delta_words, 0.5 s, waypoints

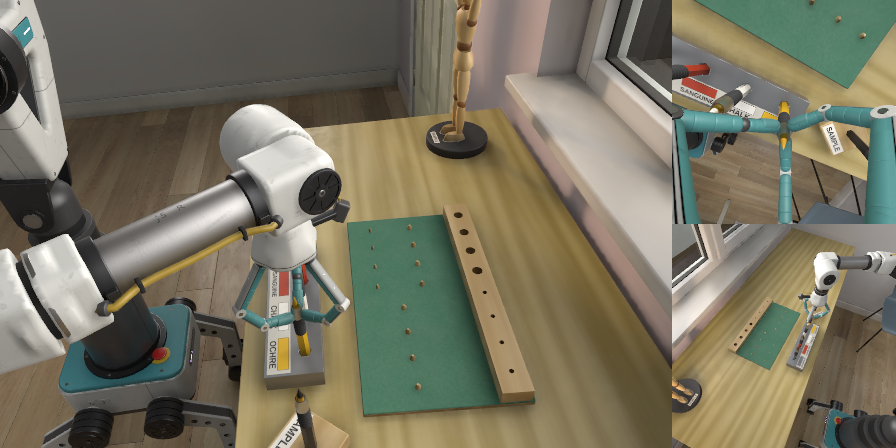R -96 578 461, 0 100 0, 0 0 -100, 12, tips 0 -11 166, 11 5 166, -11 8 167. Base. Camera 1411, -5 65 76, 100 8 0

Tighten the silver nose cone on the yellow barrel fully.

R down 2 away 1 cw 16 open 7t500495500i504502501m498502501 B500500500
